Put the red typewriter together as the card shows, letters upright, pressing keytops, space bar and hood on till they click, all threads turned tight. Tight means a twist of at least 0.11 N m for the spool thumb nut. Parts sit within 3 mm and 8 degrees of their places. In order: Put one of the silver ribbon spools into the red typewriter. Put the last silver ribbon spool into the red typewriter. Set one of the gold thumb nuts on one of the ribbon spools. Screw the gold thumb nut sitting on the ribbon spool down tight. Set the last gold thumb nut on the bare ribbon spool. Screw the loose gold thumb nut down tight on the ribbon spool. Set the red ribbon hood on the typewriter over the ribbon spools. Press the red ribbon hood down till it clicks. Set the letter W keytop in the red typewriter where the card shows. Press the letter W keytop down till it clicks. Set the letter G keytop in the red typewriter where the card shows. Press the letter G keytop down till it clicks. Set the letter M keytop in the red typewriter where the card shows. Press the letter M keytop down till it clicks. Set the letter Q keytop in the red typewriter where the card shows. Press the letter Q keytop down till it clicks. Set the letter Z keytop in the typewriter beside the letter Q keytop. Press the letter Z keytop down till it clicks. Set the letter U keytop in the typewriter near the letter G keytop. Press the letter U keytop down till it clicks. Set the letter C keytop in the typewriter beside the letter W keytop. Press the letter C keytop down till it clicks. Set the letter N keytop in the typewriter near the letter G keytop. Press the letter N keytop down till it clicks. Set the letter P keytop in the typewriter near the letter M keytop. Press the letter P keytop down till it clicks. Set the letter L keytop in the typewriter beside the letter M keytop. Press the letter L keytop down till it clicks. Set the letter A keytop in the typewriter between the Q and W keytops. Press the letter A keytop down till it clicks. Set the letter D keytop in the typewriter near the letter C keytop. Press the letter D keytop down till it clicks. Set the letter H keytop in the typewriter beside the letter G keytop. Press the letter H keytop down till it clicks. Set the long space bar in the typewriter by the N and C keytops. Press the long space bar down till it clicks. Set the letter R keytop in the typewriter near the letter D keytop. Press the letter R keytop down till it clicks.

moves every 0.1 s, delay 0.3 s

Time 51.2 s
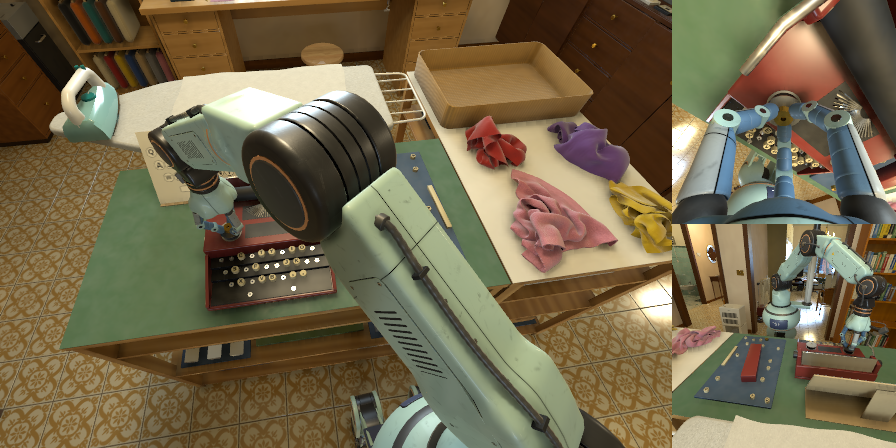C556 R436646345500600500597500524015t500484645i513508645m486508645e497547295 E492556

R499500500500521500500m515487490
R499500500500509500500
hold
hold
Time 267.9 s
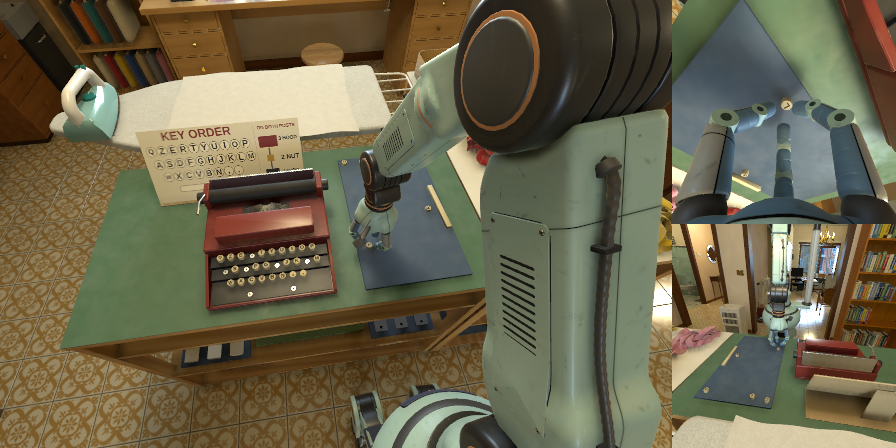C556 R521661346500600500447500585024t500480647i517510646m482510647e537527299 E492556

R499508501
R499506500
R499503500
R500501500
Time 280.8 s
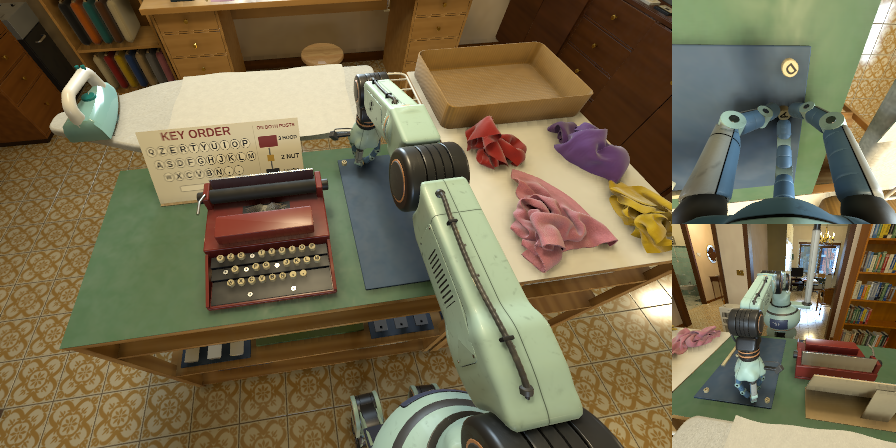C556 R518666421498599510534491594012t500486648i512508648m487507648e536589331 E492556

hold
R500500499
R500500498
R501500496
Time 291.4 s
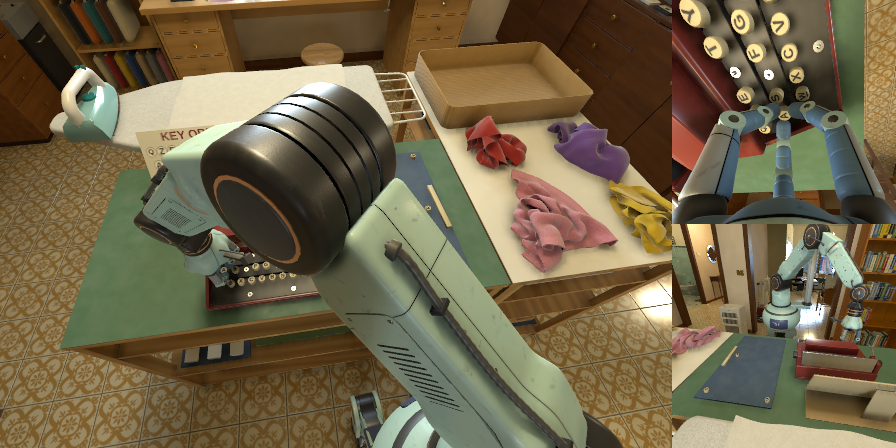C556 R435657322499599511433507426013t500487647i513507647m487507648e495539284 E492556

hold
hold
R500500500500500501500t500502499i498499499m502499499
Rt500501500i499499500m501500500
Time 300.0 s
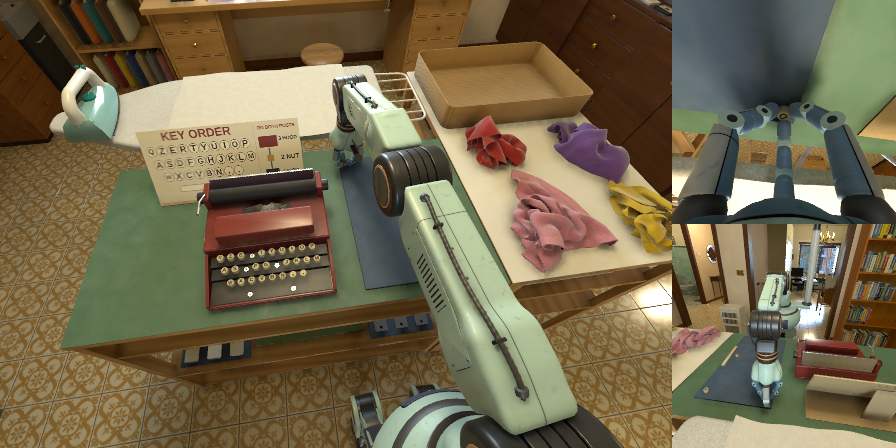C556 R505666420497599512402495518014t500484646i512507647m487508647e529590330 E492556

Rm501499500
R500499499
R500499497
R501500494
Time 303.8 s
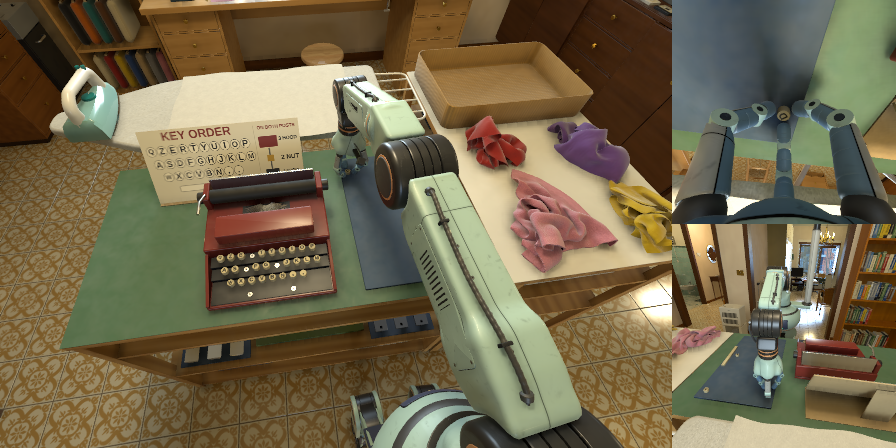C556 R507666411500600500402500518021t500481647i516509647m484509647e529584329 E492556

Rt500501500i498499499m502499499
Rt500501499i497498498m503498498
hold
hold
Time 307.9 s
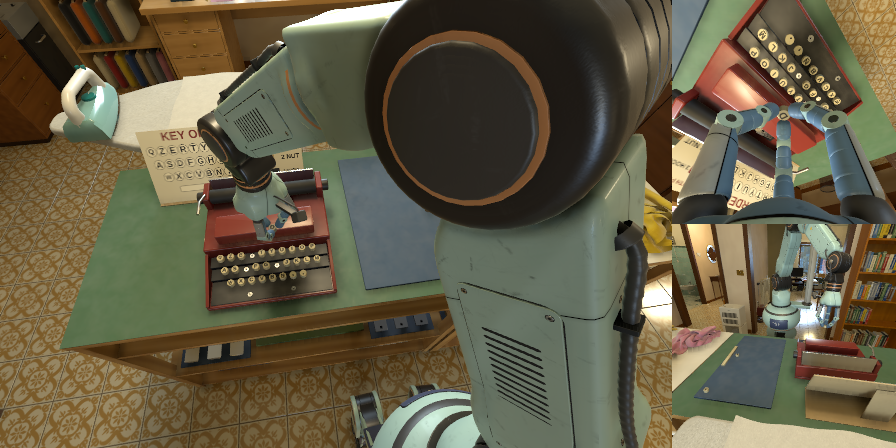C556 R463629332500600505411502454013t500485647i513507647m487507647e517521280 E492556

R479529492501493500500
R486532495500493500500
R493530498500494501500
R498524499500496501500
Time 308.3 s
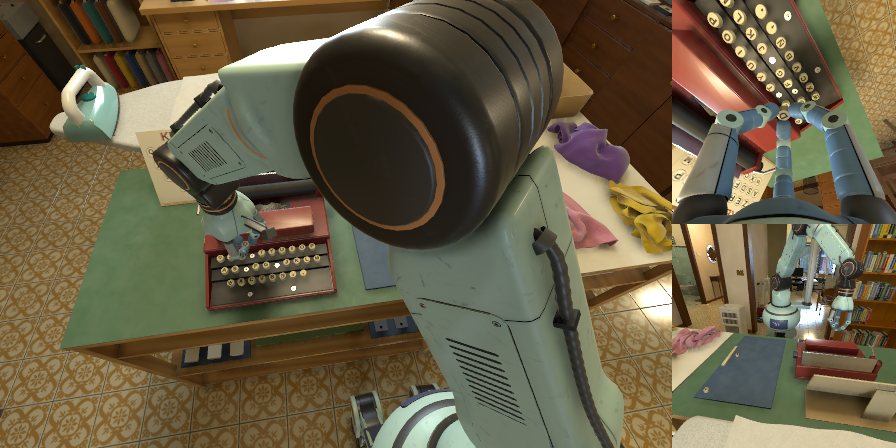C556 R450637326500600506417503444013t500485647i513507647m487507647e508527282 E492556

R500516500501497500500
R500510500
hold
R500501500
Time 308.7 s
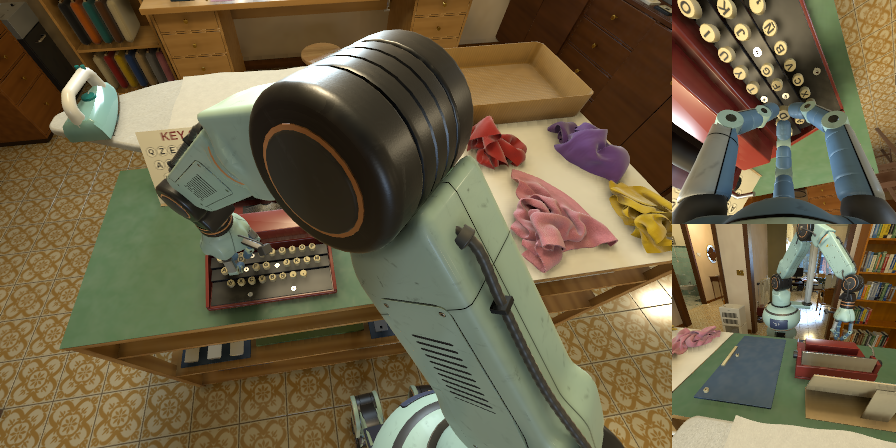C556 R447649325499600506422503438013t500485647i513507647m487507647e503532284 E492556

R501500500
hold
R500501500
R500506500
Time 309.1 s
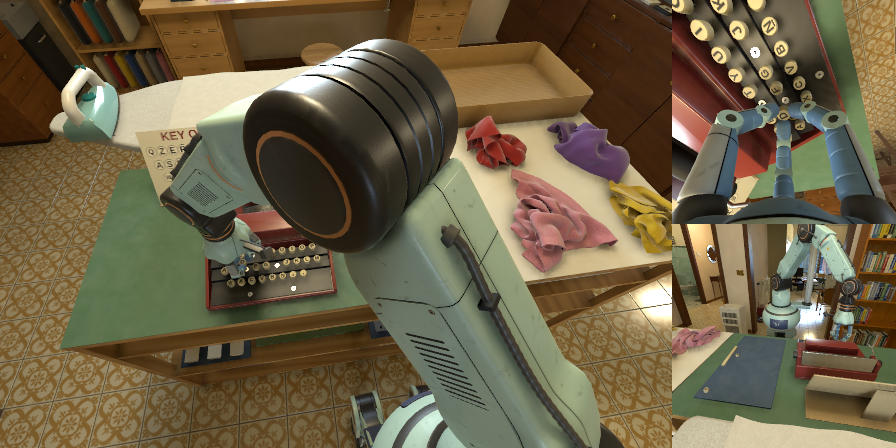C556 R447651325499600507422504437013t500485647i513507647m487507647e503533285 E492556

R500510500500501500500
R500511500
R500509500500501501500
R500507500
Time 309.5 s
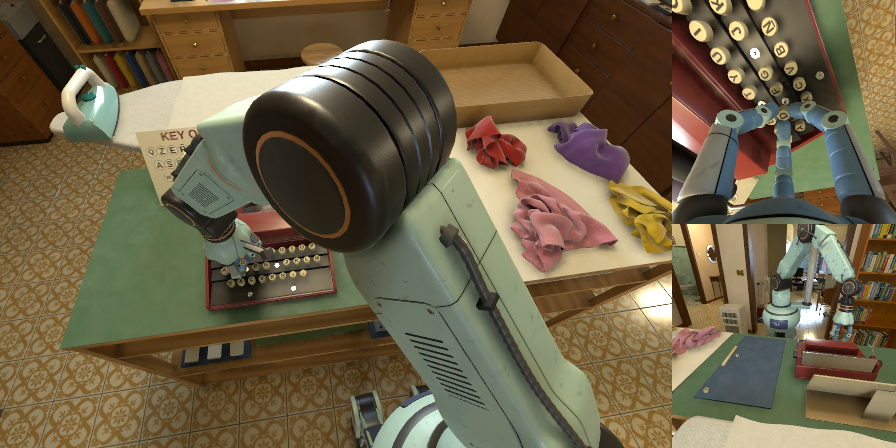C556 R447653325499600507422504438013t500485647i513507647m487507647e502534285 E492556

R500505500500501500500
hold
hold
R500501500
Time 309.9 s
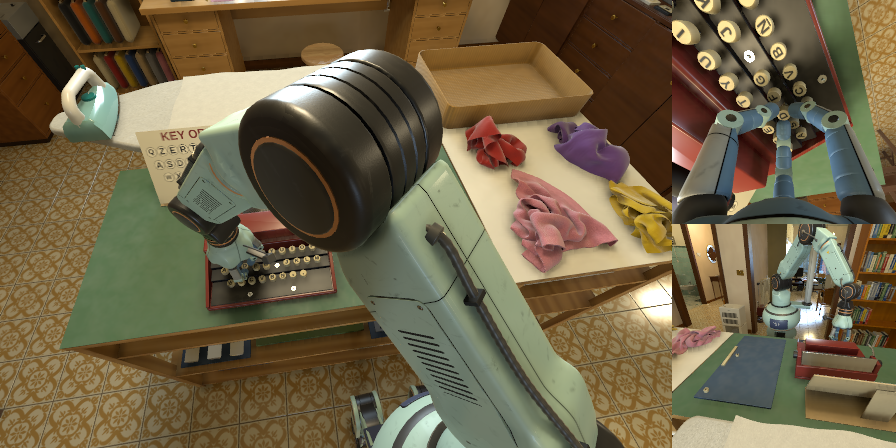C556 R447656325499600507421503439013t500485646i513507647m487507647e501535286 E492556

R500500500
hold
hold
R500500500i499499499m501499499
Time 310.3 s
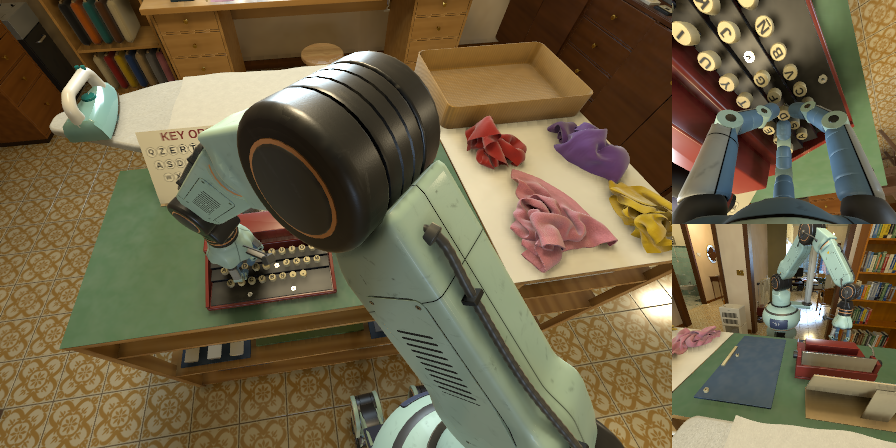C556 R447656325499600507421504439013t500485646i513507647m487507647e501535286 E492556

Rt500500499i499500500m501500500
Rt500498500i502501500m498501500
R500499500t500497500i503502500m497502500
R500497500
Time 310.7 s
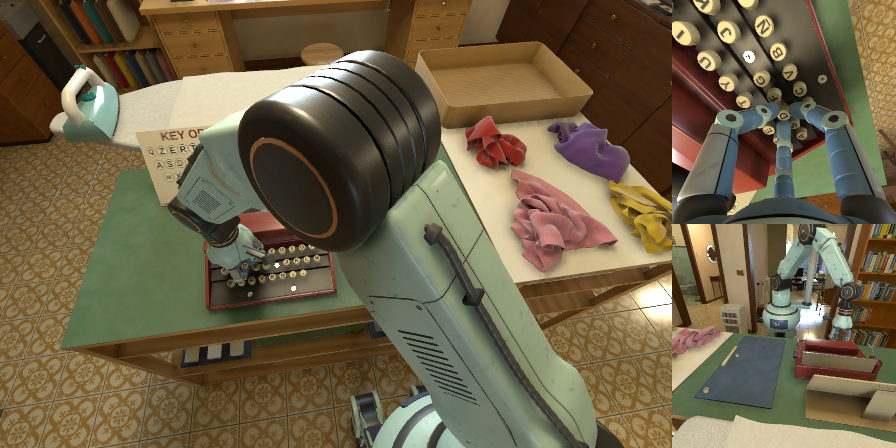C556 R447656325499600507421504439014t500485646i513508647m487507647e501535286 E492556

R500495500500499500500t500499500
R500495499
R500497499500499500500
hold
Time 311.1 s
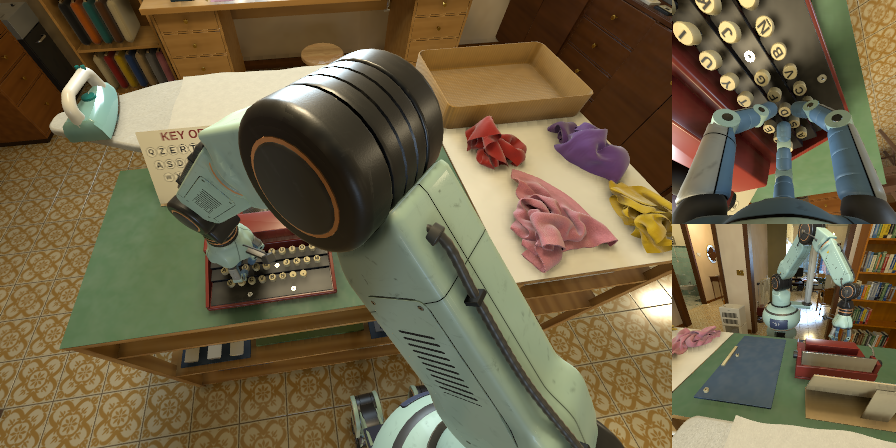C556 R447655325499600507421503439020t500482646i516509647m484509647e502534286 E492556

R500500500500499500500
hold
hold
R500501501501500500500t500505500i495497499m505497499
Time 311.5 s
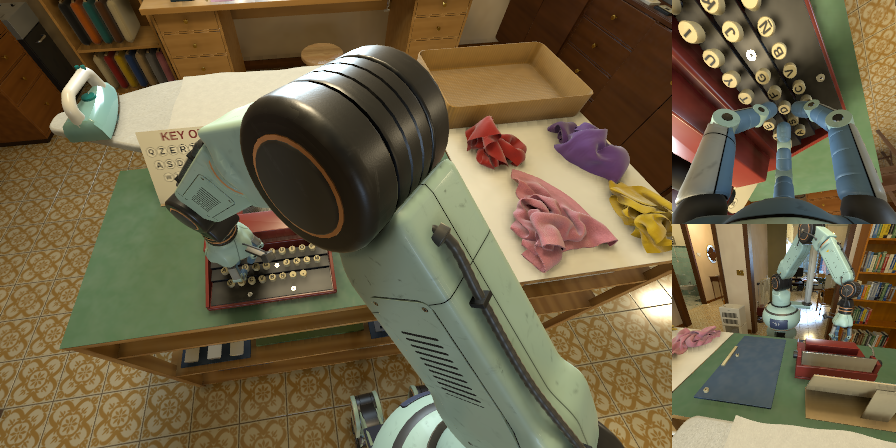C556 R447654324499600507422503438020t500482646i516509647m484509647e502534285 E492556

R500501501502500500500
R499501501503500500500t500505500i495497500m505497500
R499500501503500501500t500505500i496498500m504498500
R500501501503500501500t500504500i496498500m504498500
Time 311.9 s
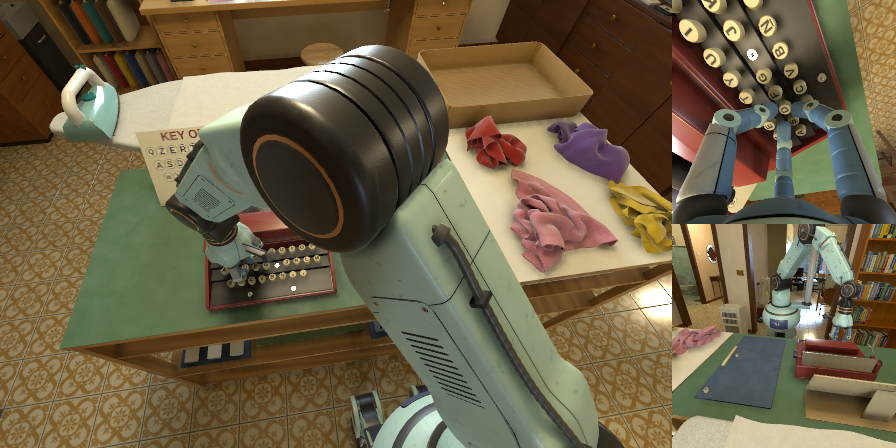C556 R447654325499600508422504437013t500486646i513507646m487507646e502534285 E492556

R500501501503500500500t500505500i495497500m505498500
R500504501t500505500m504498500
R500506500t500505500i496497500m504497500
R500508500t500503499i496497498m504497498
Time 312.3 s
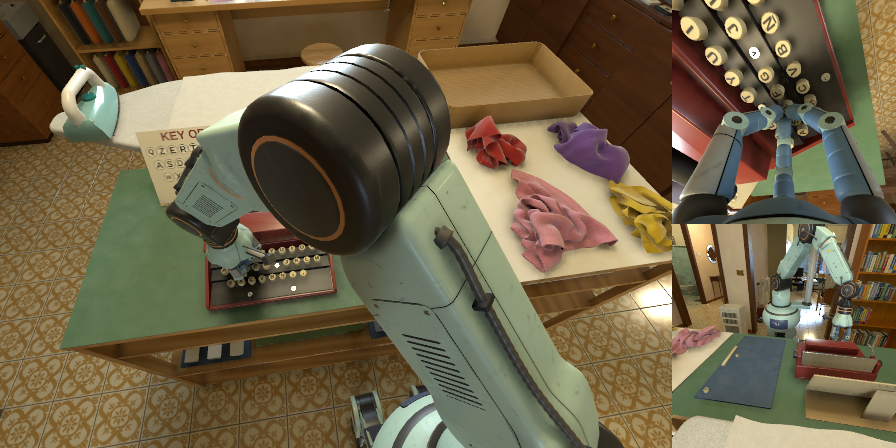C556 R447654325498599513422507438003t500491646i508505647m492505647e502533284 E492556

R500511500t500505497i495497497m506496496
R500513500t500505497i495497498m507496496
R500514501500500500500t500507497i494497498m509496496
R501514502t500511495i489494495m514493492
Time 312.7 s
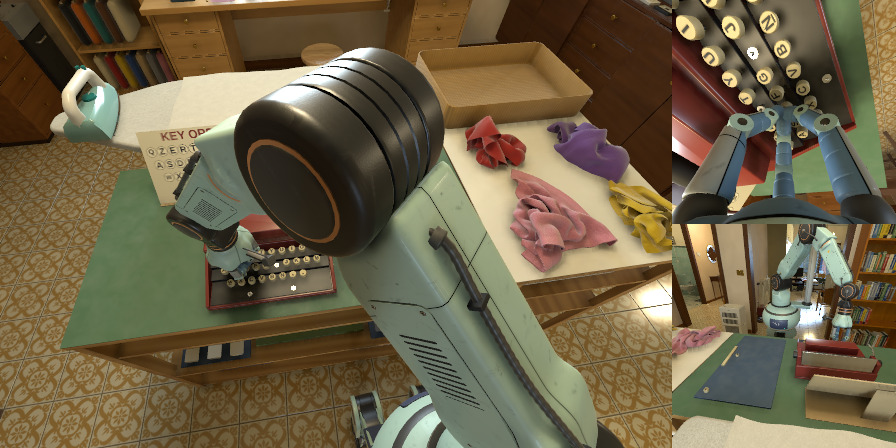C556 R446656325498599513422507438000t500492647i505503645m493504647e501534285 E492556

Rt500513493i486493493m517492490
hold
hold
R501508501t500510494i489494494m514493491
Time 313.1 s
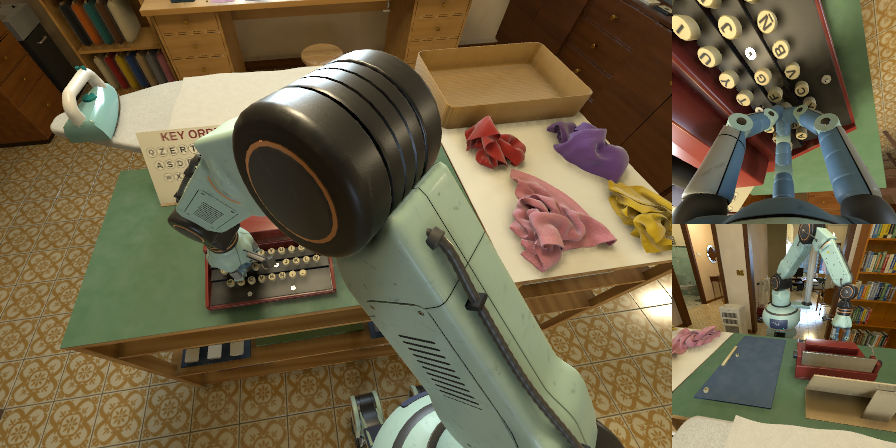C556 R446656326497599514422507438000t500493647i504502644m493503647e500534285 E492556

R501500502t500501498i498499499m504498496
R503486503499502500500t500491499i509505501m494504499
R507470505500505500500t500488500i512507502m490506500
R520459511500506500500
R533459519500507501500i507504501
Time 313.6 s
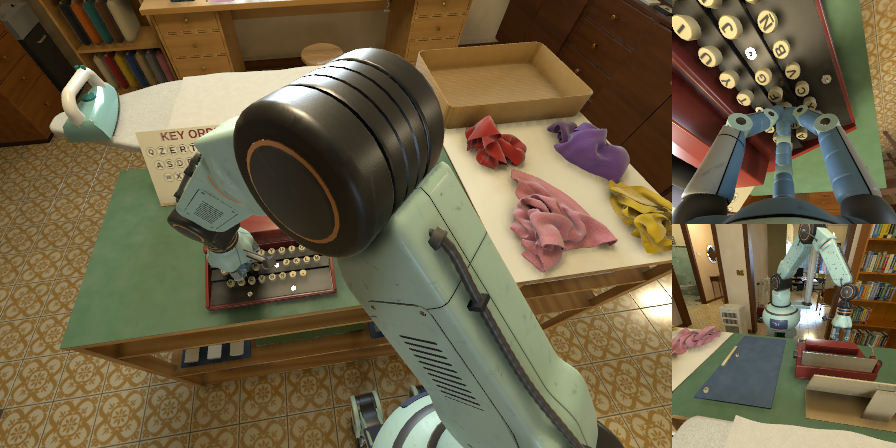C556 R447655325498599513422507438000t500492646i506503645m493504646e503532284 E492556

R544472527500508501500
R552485532500509500500t500499500m499501500
R555494534499509500500
R554498535500508500500
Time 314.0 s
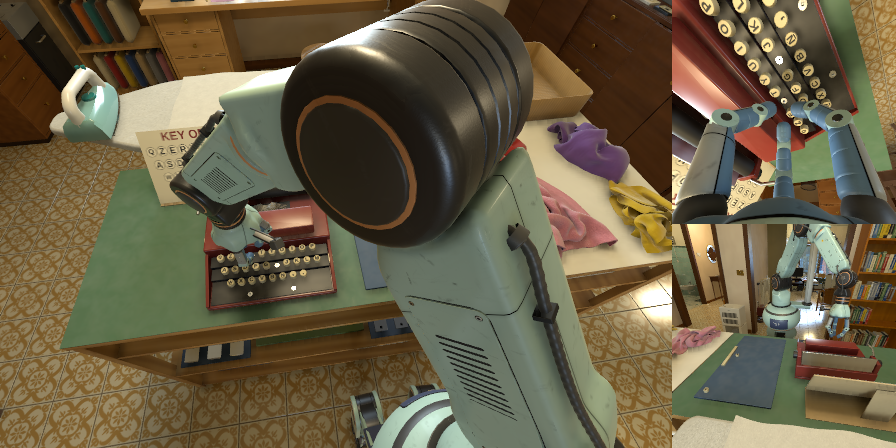C556 R457639332498599514416505446022t500481646i516510647m483509647e515523282 E492556

R554500537500508500500
R553501538500509500500
R552501540500509500500
R551501540500508500500
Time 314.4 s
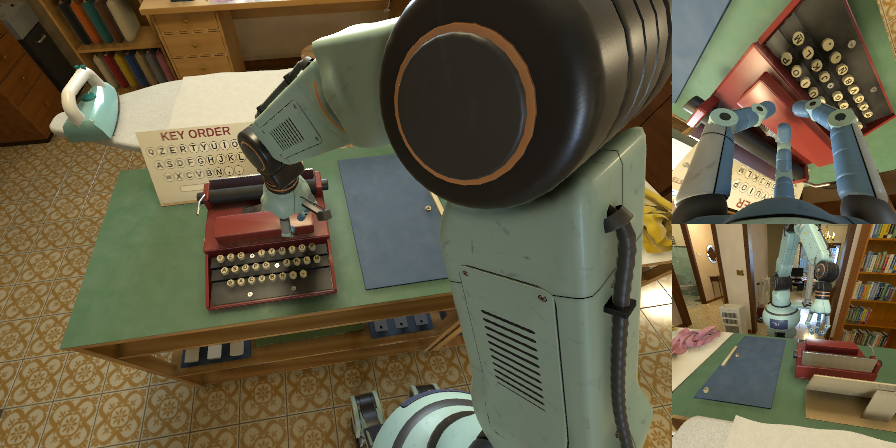C556 R481637347498599513410504457024t500480646i517510647m483510647e526521286 E492556

R550500542501508501500
R549500544501509501500
R548500545501509500500
R547501546500509500500
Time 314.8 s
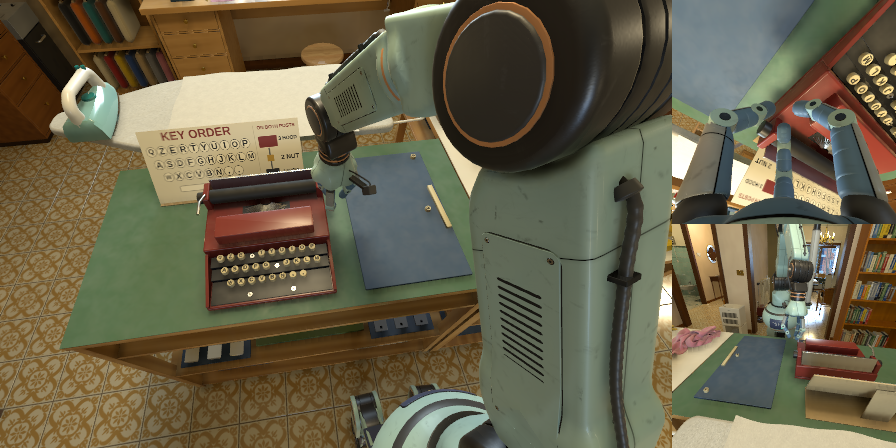C556 R504637365499599513405503469024t500480646i518510647m483510647e534524294 E492556

R545501546500508500500
R545501547501508500500
R543501548501509500500
R544502549501509500500
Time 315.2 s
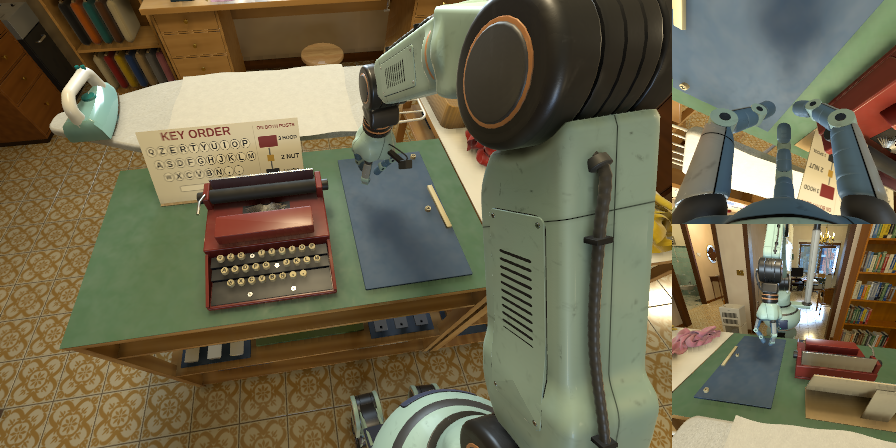C556 R525637385499599513402501482024t500480646i518510647m483510647e541532306 E492556

R543507549501508501500
R540514548501508501500
R536526543501509500500
R529536536501508500500
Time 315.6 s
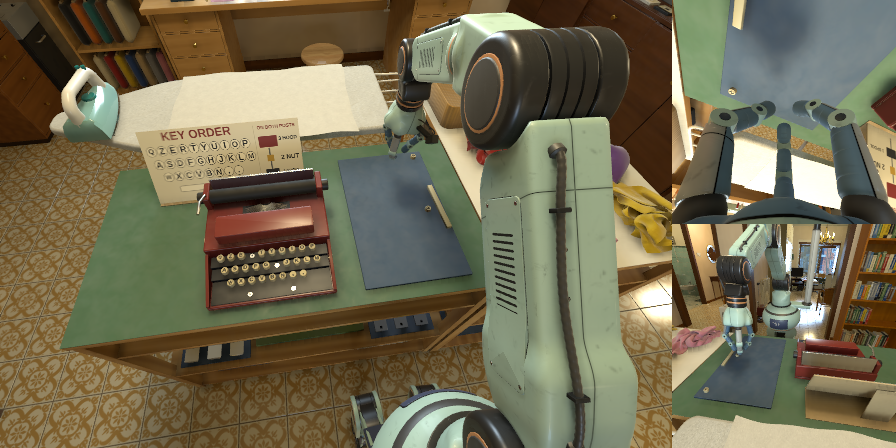C556 R544637407500599513400501495024t500480646i518510647m483510647e549549319 E492556

R518540523501507500500
R509538512501506500500
R503527505
R500517501501501500500
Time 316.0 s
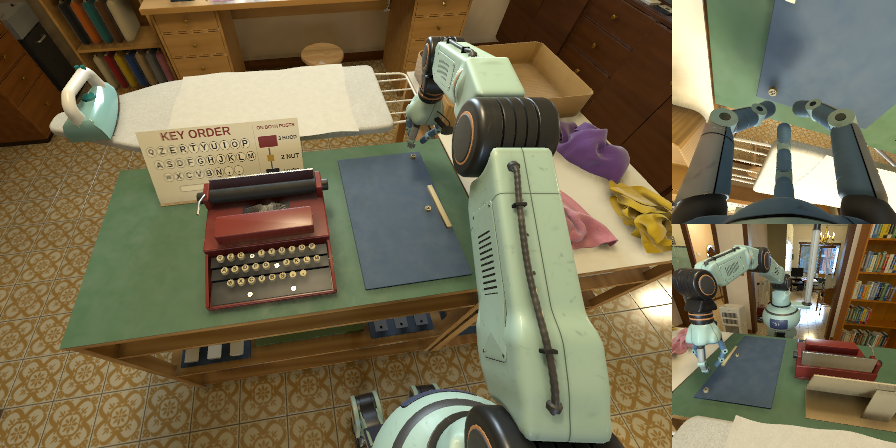C556 R558650424500599512400499507024t500480646i518510647m483510647e555577330 E492556

R499507500
hold
hold
hold
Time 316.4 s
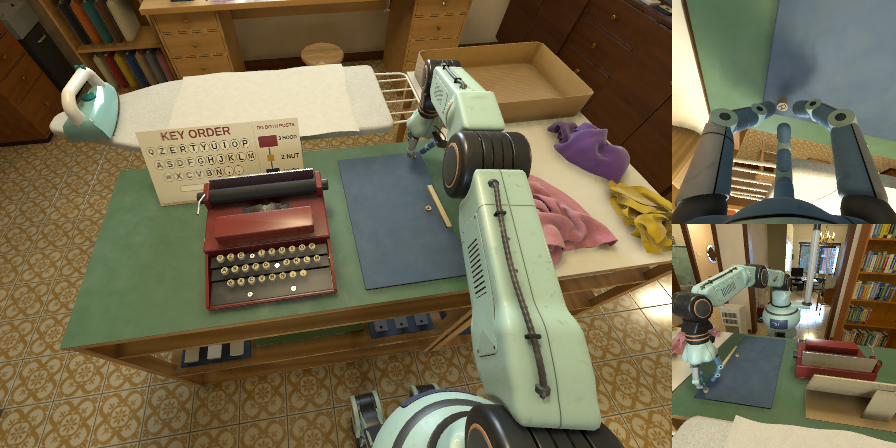C556 R560660426501599513401499511024t500480646i518510647m483510647e556583332 E492556

R500505502501501500500
R500510504
R501512504
R501510504501500500500
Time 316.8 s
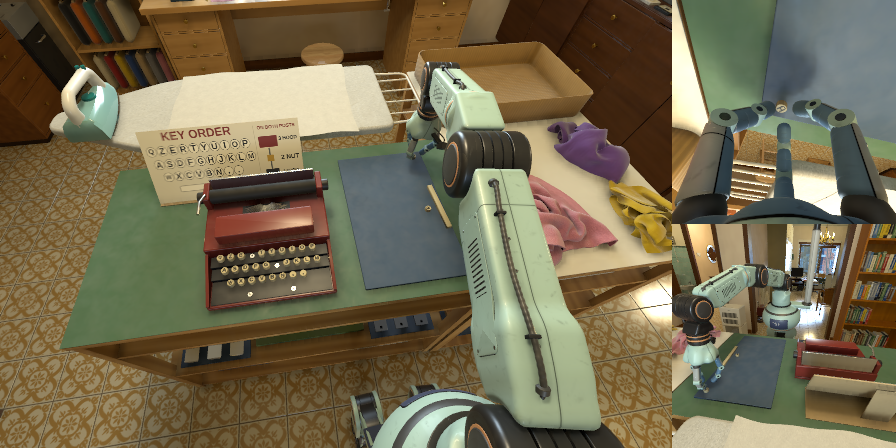C556 R559660426501599514401499511024t500480646i518510647m483510647e556584332 E492556

R501508503
R500506502
hold
hold
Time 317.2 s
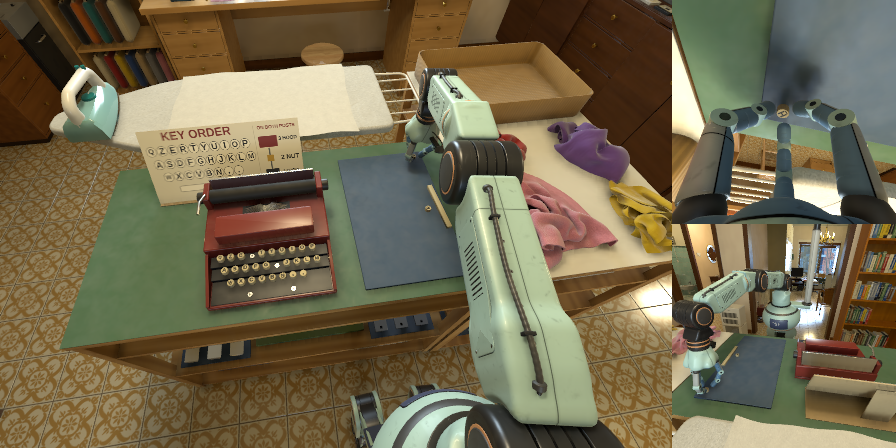C556 R560665427501599515401499512024t500480646i518510647m483510647e556590332 E492556

hold
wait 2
Rt500501500i499500500m501499500
Rt500505500i496498500m505497500
hold
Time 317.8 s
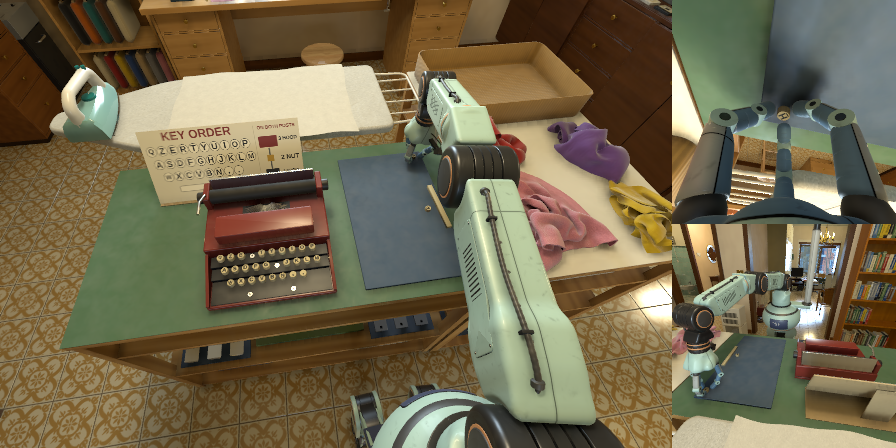C556 R560666428501599515401499512023t500480646i517510646m483510647e556591333 E492556

Rt500505500i496498500m505497500
R500500500500501500500t500505500i496498500m505497500
Rt500499500i496498500m501500499
R500500500500500500500t500502499i499499499m503498498
Ri498499499
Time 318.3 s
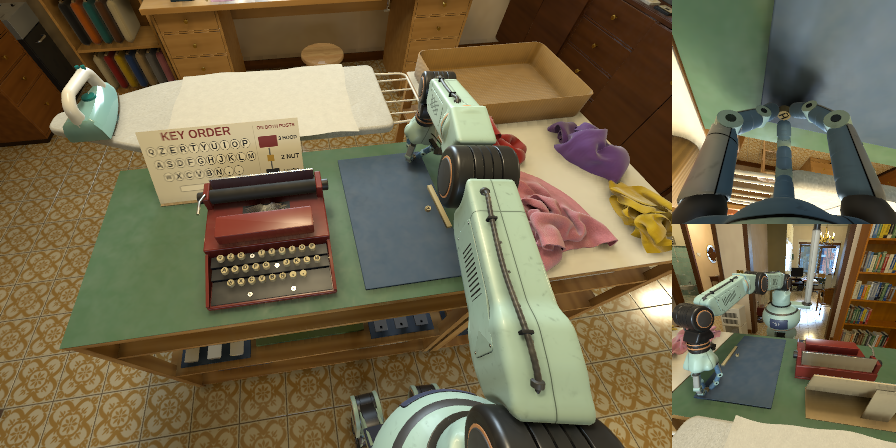C556 R560666428501599515401499512014t500485647i513508647m487507648e556591333 E492556

Ri499500499
hold
Ri498499499
hold
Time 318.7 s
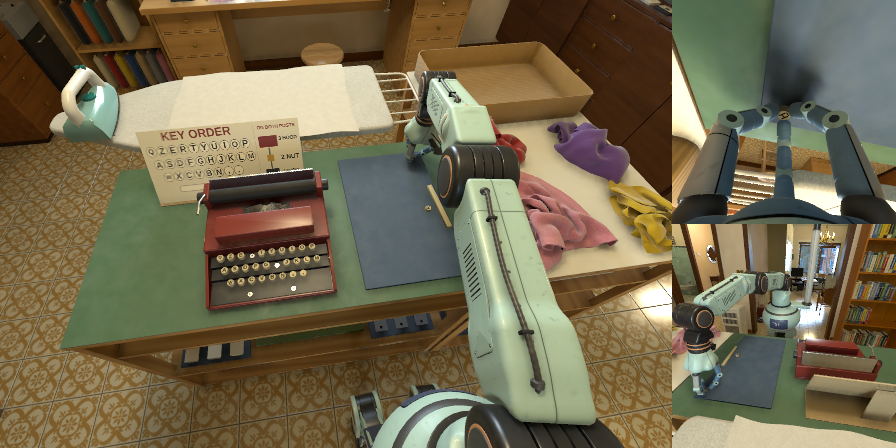C556 R560666428501599515401499512013t500485647i513507647m488507647e556591333 E492556

R500500498
R500500496
R500499493
R499500489
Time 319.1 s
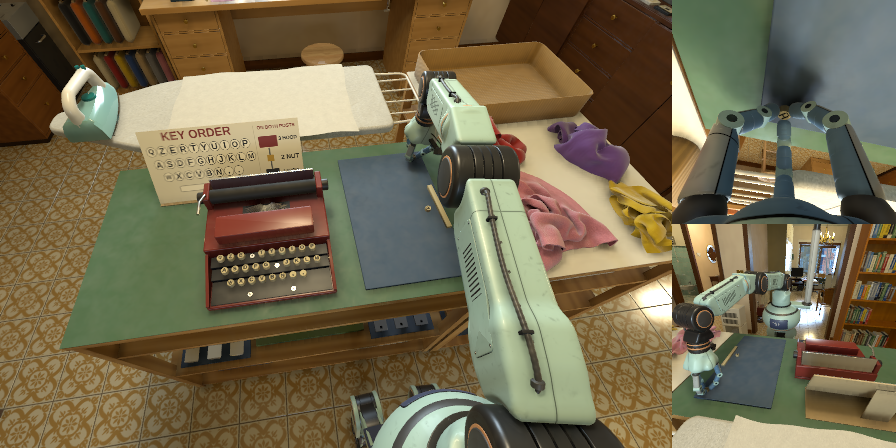C556 R560666427501599515401499512013t500485647i513508647m488507647e556589332 E492556

R499500486
R499500485
R499499486
R499499488
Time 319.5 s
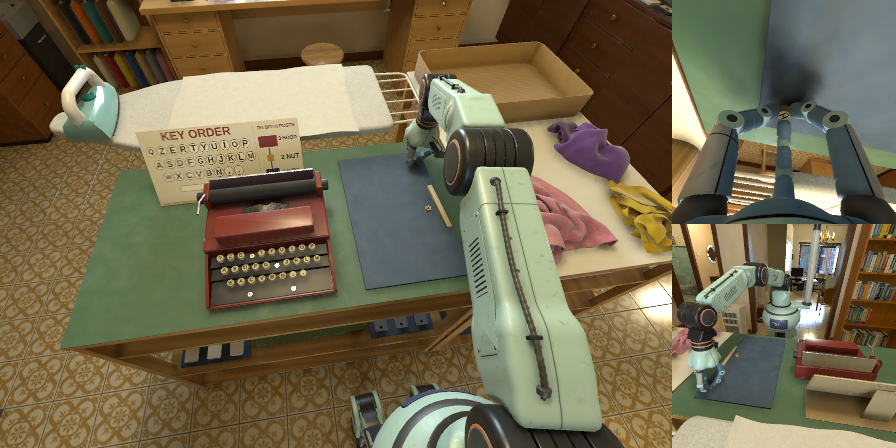C556 R560666423501599515401499512013t500485647i513508647m488507647e556578331 E492556

R499500491
R500501494
hold
hold
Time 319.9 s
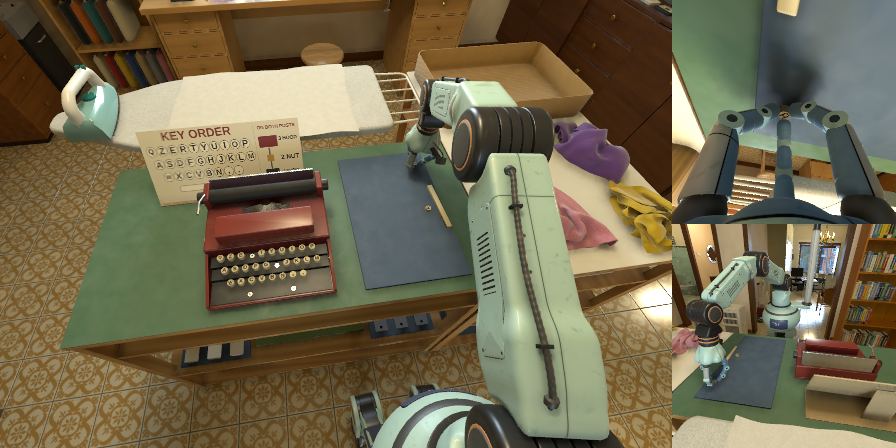C556 R559666418501599515401499512012t500486647i513508647m488507647e555570329 E492556

hold
R500500500t500501500i499499500m501500500
Rt500501500i499500500m500500501
Rt500498500i502501500m498501500
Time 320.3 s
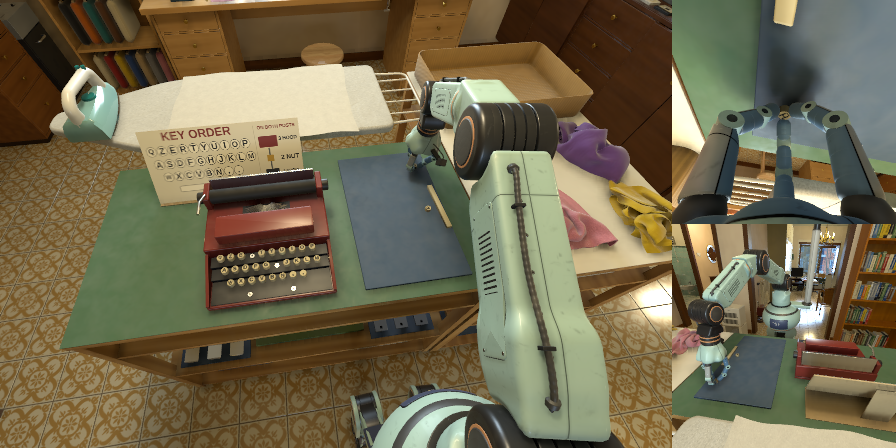C556 R559666417501599515401499512012t500486647i513508647m488507646e555569328 E492556

Rt500495500i504502500m496502500
R500499501496500501500i504502500
R500497503492500501500m496502500
R500497503490500501500
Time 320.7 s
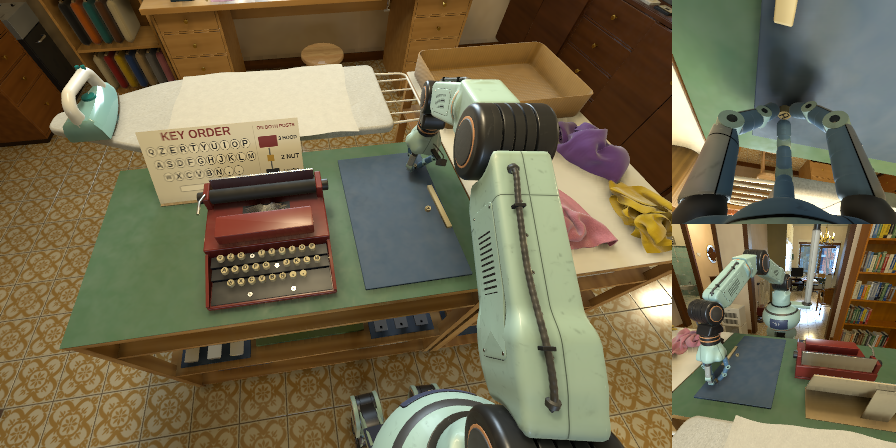C556 R559666417501599515401499512016t500483647i514509647m487508647e555569329 E492556

R500498502491500500500
R500499501494500500500
hold
hold
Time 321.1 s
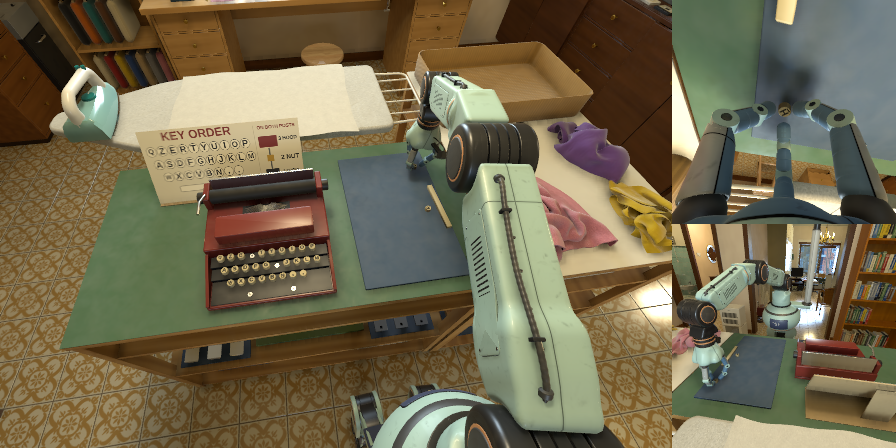C556 R559665418500600502401500512023t500481647i517510647m483509647e556583332 E492556

hold
R500501500
R500502499500499500500
R500503499
R500503499500499500500
